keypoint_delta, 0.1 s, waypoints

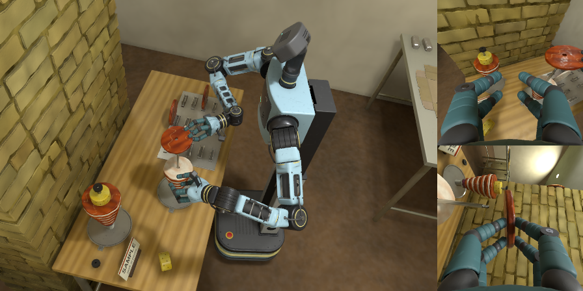R -7 1142 947, -88 7 -47, 0 -99 -14, 6, tips 18 -11 129, 19 12 131, -19 11 131, -19 -11 129. L -33 1091 669, -73 48 49, 56 0 83, 26, tips 19 21 131, 19 -21 131, -19 -21 131, -19 21 131. Base. Camera 1531, 8 78 62, 99 -10 0

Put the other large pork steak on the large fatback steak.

R510532481499480497500492502t500511496i500478488m500475486r500520490 L501500501495500495500499502t500500500i500500499m500500500r500500500 B500500500
